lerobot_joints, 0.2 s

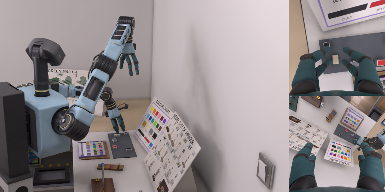R joints 142 -7 -125 33 -30 115 127, 473 -33 463, 0 0 -100, 0 100 0, 112, tips 19 -66 131, 19 66 131, -19 66 131, -19 -66 131. L joints 75 44 -81 85 78 -67 95, 595 179 55, 28 -22 -93, -59 -81 1, 27, tips 19 22 131, 19 -22 131, -19 -21 131, -19 21 131. Torso joints 644. Base. Camera -627 -1516 931, 60 73 -31, 78 -63 2
{"right_j1.pos": 142.0, "right_j2.pos": -6.9, "right_j3.pos": -124.6, "right_j4.pos": 32.8, "right_j5.pos": -30.2, "right_j6.pos": 115.2, "right_j7.pos": 126.8, "right_grip.pos": 100, "right_thumb_x.pos": 18.6, "right_thumb_y.pos": -65.9, "right_thumb_z.pos": 131.1, "right_index_x.pos": 18.6, "right_index_y.pos": 65.7, "right_index_z.pos": 131.2, "right_middle_x.pos": -18.6, "right_middle_y.pos": 65.7, "right_middle_z.pos": 131.2, "right_ring_x.pos": -18.6, "right_ring_y.pos": -65.8, "right_ring_z.pos": 131.2, "left_j1.pos": 75.2, "left_j2.pos": 43.6, "left_j3.pos": -81.3, "left_j4.pos": 85.0, "left_j5.pos": 78.4, "left_j6.pos": -66.6, "left_j7.pos": 94.9, "left_grip.pos": 24, "left_thumb_x.pos": 18.6, "left_thumb_y.pos": 21.5, "left_thumb_z.pos": 130.9, "left_index_x.pos": 18.6, "left_index_y.pos": -21.8, "left_index_z.pos": 131.0, "left_middle_x.pos": -18.6, "left_middle_y.pos": -21.4, "left_middle_z.pos": 130.8, "left_ring_x.pos": -18.6, "left_ring_y.pos": 20.9, "left_ring_z.pos": 130.7, "t1.pos": 643.8, "forward.pos": 0.0, "left.pos": 0.0, "turn_left.pos": 0.0}

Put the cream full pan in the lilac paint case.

{"right_j1.pos": 142.0, "right_j2.pos": -6.8, "right_j3.pos": -124.6, "right_j4.pos": 32.9, "right_j5.pos": -30.2, "right_j6.pos": 115.2, "right_j7.pos": 126.9, "right_grip.pos": 100, "right_thumb_x.pos": 18.6, "right_thumb_y.pos": -65.8, "right_thumb_z.pos": 131.2, "right_index_x.pos": 18.6, "right_index_y.pos": 65.7, "right_index_z.pos": 131.2, "right_middle_x.pos": -18.6, "right_middle_y.pos": 65.7, "right_middle_z.pos": 131.2, "right_ring_x.pos": -18.6, "right_ring_y.pos": -65.7, "right_ring_z.pos": 131.2, "left_j1.pos": 74.4, "left_j2.pos": 42.6, "left_j3.pos": -81.9, "left_j4.pos": 83.9, "left_j5.pos": 75.9, "left_j6.pos": -65.1, "left_j7.pos": 98.0, "left_grip.pos": 24, "left_thumb_x.pos": 18.6, "left_thumb_y.pos": 22.0, "left_thumb_z.pos": 130.9, "left_index_x.pos": 18.6, "left_index_y.pos": -21.1, "left_index_z.pos": 130.9, "left_middle_x.pos": -18.6, "left_middle_y.pos": -21.7, "left_middle_z.pos": 130.8, "left_ring_x.pos": -18.6, "left_ring_y.pos": 21.1, "left_ring_z.pos": 130.8, "t1.pos": 643.8, "forward.pos": -0.1, "left.pos": 0.1, "turn_left.pos": 0.0}
